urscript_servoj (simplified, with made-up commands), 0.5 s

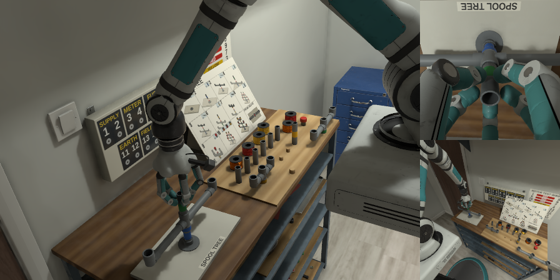R joints -23 35 108 1 37 -18, 529 199 178, -1 1 -100, 78 63 0, 24, tips 0 -20 146, 19 -7 147, 12 16 147, -11 16 147, -19 -6 146. Torso joints 861. Base. Camera 12 757 767, 51 -70 -50, -84 -54 -10
servoj([-0.3928, 0.6190, 1.8873, 0.0216, 0.6373, -0.3064])
rq_move(217)
set_thumb([0.000, -0.020, 0.146])
set_index([0.019, -0.007, 0.147])
set_middle([0.012, 0.016, 0.147])
set_ring([-0.011, 0.016, 0.147])
set_little([-0.019, -0.006, 0.146])
set_torso([0.861])
set_base([0.000, 0.000, 0.0000])

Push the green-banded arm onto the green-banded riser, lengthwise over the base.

servoj([-0.3874, 0.5497, 1.8990, 0.0202, 0.6948, -0.3099])
rq_move(186)
set_thumb([0.000, -0.029, 0.146])
set_index([0.027, -0.009, 0.147])
set_middle([0.017, 0.024, 0.147])
set_ring([-0.017, 0.024, 0.147])
set_little([-0.028, -0.009, 0.146])
set_base([0.000, 0.000, 0.0004])
